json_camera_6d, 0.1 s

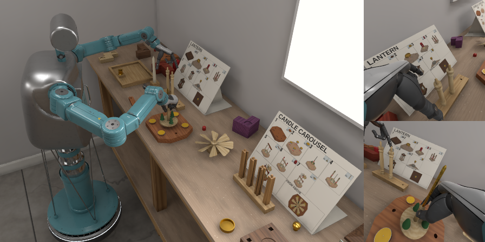R -69 -59 1705, -15 56 82, 87 -31 37, 4, tips 15 34 124, 16 61 125, 6 45 63. L -86 -317 1962, 4 97 25, -99 7 -11, 72, tips 15 12 123, 16 -106 123, 6 -43 74. Base. Camera 1084, 0 -81 -59
{"right": {"position": [-0.069, -0.059, 1.705], "rotation": [-0.464, -0.769, 0.440, 0.873, -0.312, 0.374], "gripper": 0.004, "thumb": [0.015, 0.034, 0.124], "index": [0.016, 0.061, 0.125], "middle": [0.006, 0.045, 0.063]}, "left": {"position": [-0.086, -0.317, 1.962], "rotation": [0.124, 0.241, -0.962, -0.991, 0.074, -0.109], "gripper": 0.072, "thumb": [0.015, 0.012, 0.123], "index": [0.016, -0.106, 0.123], "middle": [0.006, -0.043, 0.074]}, "base": [0.000, 0.000, 0.000]}

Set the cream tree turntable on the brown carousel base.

{"right": {"position": [-0.069, -0.059, 1.705], "rotation": [-0.464, -0.769, 0.440, 0.873, -0.312, 0.374], "gripper": 0.008, "thumb": [0.015, 0.032, 0.124], "index": [0.016, 0.064, 0.125], "middle": [0.006, 0.045, 0.063]}, "left": {"position": [-0.086, -0.317, 1.962], "rotation": [0.124, 0.241, -0.962, -0.991, 0.074, -0.109], "gripper": 0.072, "thumb": [0.016, 0.012, 0.123], "index": [0.015, -0.105, 0.123], "middle": [0.006, -0.043, 0.074]}, "base": [0.000, 0.000, 0.000]}
